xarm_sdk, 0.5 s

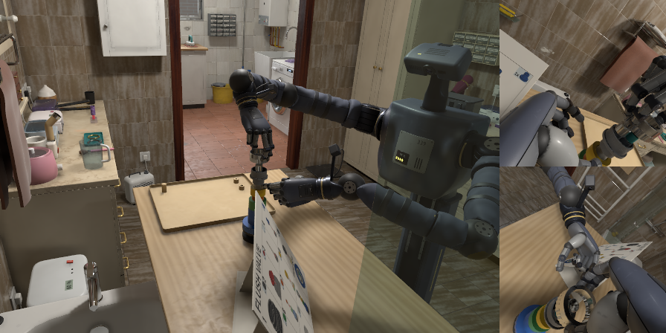R 597 -209 297, 0 0 -100, 14 99 0, 51, tips 15 11 124, 24 77 125, 7 77 125, -10 43 56, -21 41 51. L 601 -126 232, -5 -95 -31, -100 5 0, 38, tips 15 -11 124, 15 -83 125, 6 -44 74, -10 -40 66, -21 -39 60. Base. Camera 1275 635 727, -55 -73 -40, -81 59 4
right.set_servo_cartesian([597.0, -208.9, 297.1, -180.0, -0.2, 172.0])
right.set_gripper_position(448)
right.move_thumb(15.0, 11.5, 124.4)
right.move_index(23.7, 77.2, 125.2)
right.move_middle(6.6, 77.0, 125.3)
right.move_ring(-9.7, 43.2, 55.8)
right.move_little(-21.4, 41.4, 50.8)
left.set_servo_cartesian([601.5, -126.1, 232.2, 179.1, -71.8, -91.9])
left.set_gripper_position(332)
left.move_thumb(15.2, -10.6, 124.1)
left.move_index(15.5, -82.6, 125.3)
left.move_middle(6.1, -43.6, 74.3)
left.move_ring(-9.9, -40.4, 66.0)
left.move_little(-21.4, -39.3, 59.8)
base.move(0.0, 0.0, 0.0)

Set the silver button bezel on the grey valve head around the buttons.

right.set_servo_cartesian([596.5, -207.6, 277.5, -180.0, 0.5, 172.0])
right.set_gripper_position(318)
right.move_thumb(16.4, 35.2, 120.5)
right.move_index(22.8, 65.0, 123.4)
right.move_middle(6.3, 65.8, 122.2)
right.move_ring(-9.8, 43.5, 55.6)
right.move_little(-21.0, 41.4, 50.8)
left.set_servo_cartesian([597.4, -153.8, 223.5, 180.2, -72.2, -93.0])
left.set_gripper_position(333)
left.move_thumb(15.3, -10.4, 124.1)
left.move_index(15.5, -82.8, 125.3)
left.move_middle(5.9, -43.6, 74.8)
left.move_ring(-9.7, -40.4, 66.5)
left.move_little(-21.2, -39.4, 59.9)
base.move(0.0, -0.1, 0.0)
